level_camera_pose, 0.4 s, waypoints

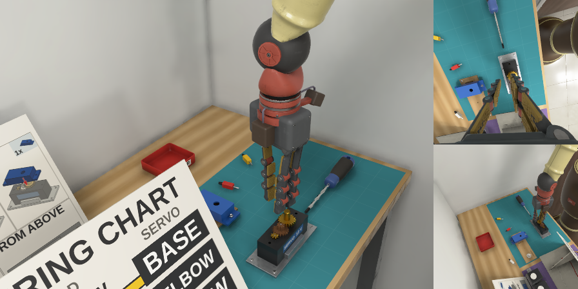R 81 507 602, 0 100 0, 64 0 -77, 24. Camera 613, -3 55 84, 100 5 0
R520627400500600500564500423024

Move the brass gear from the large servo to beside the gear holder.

R525627398500600500578499437024
